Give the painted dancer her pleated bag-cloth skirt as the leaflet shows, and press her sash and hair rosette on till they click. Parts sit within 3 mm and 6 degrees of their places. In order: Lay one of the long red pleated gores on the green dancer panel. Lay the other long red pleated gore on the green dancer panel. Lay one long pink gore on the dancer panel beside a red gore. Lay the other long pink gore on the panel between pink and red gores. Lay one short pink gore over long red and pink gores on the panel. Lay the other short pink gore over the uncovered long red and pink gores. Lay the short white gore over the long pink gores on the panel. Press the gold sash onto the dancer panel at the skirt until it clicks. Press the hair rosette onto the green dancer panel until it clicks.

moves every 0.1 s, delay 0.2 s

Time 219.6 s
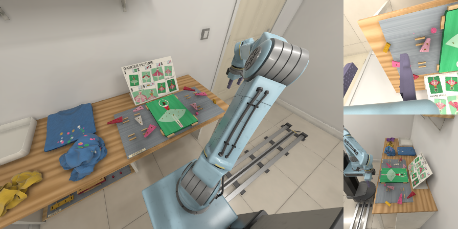C547 R584603398500600501413501450072e561536321

hold
B500497501
B500490504
B500481507
B500471511
B500462515
B499454518
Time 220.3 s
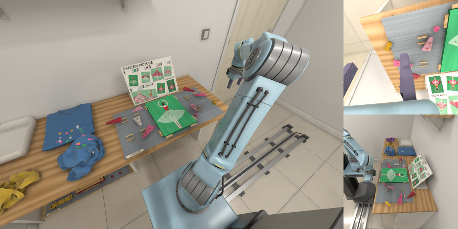C547 R584602398501600501413501450072e561536321

B498448520
B498442522
B497439524
B495435525
B493433526
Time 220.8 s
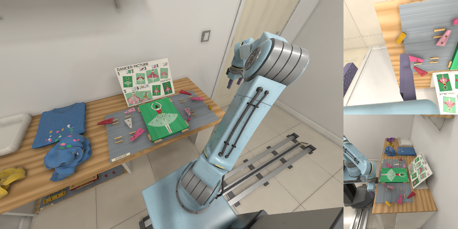C547 R584602398501600501413501450072e558536320

B492434525
B491436525
B491439524
B491443523
B490450520
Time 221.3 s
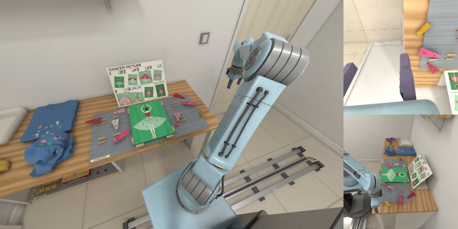C547 R584602398500600501413501450072e561536322

B490456517
B492464514
B493472511
B495482508
B498491504
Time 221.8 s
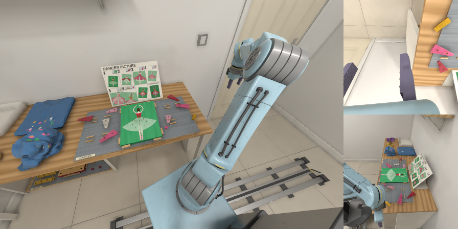C547 R584603398500600501413501450072e559536321

hold
hold
hold
hold
hold
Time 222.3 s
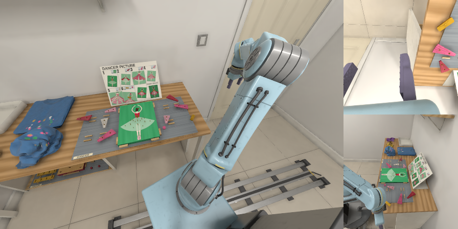C547 R584602398500600501413501450072e561536321

R490506507500510500467
R480512514500520500500
R471517520500528500500
R467519523500535500500
R462521526500538500500
R462522527499539500500
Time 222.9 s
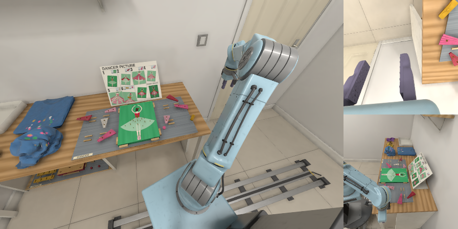C547 R574608404500600501402500482039e556538329

R462522526500539500500
R461523527500540499500
R462522527500540499500e480516527
R462523527500540500500
R463523526500539500500
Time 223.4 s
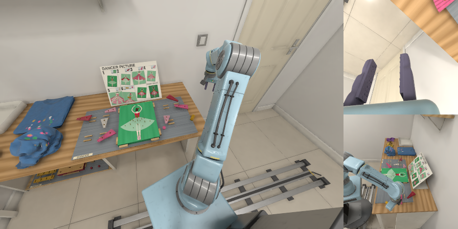C547 R555619417500600500411500546039e547543341

R461522527500540500500
R461522527500540500500
R463522526500539500500
R462522526501539499500
R462523527501540499500
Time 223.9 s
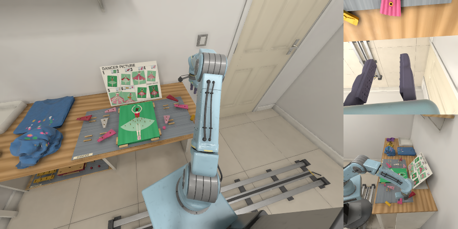C547 R534631432500600500467500595039e533555356

R462522526500539500500
R464523526500538500500
R468529522501533500500
R476534517501525500500e487537516
R488532510500515500500
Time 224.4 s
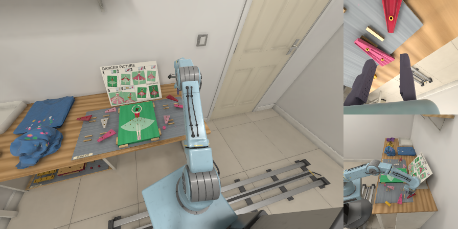C547 R511645448500600500546500589039e514578370

R497527504
R500515500
hold
hold
hold
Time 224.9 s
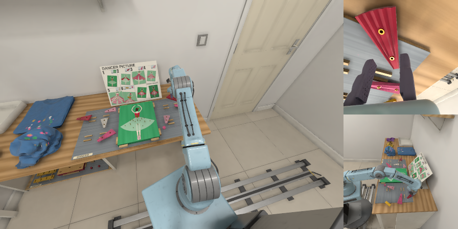C547 R506658452500600499561500579039e512586374

R501507499
R501515498500501500500
R501517498
R500513499
R499507499
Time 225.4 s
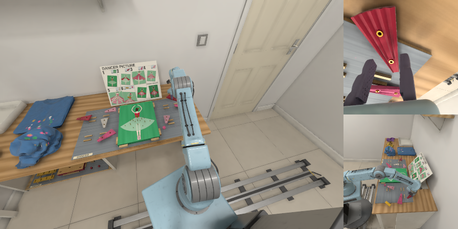C547 R507661451500600500562500579039e512587374

R498503498
hold
hold
hold
R500499500500500500491
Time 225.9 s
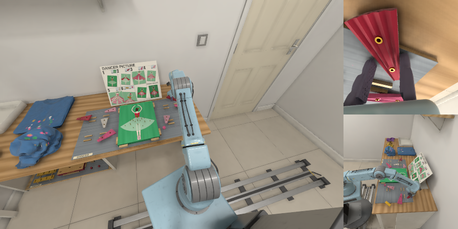C547 R506665451500600500562500579039e512588374

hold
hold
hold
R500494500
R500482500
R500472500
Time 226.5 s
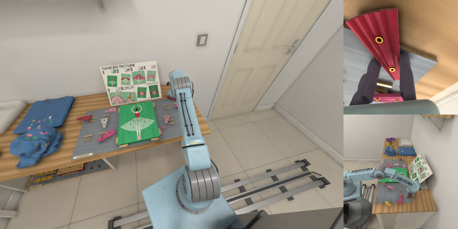C547 R506664451500600499562500579032e512587374

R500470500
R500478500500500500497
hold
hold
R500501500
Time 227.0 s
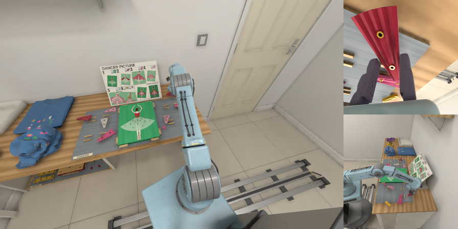C547 R506652451500600500562500579033e512582372

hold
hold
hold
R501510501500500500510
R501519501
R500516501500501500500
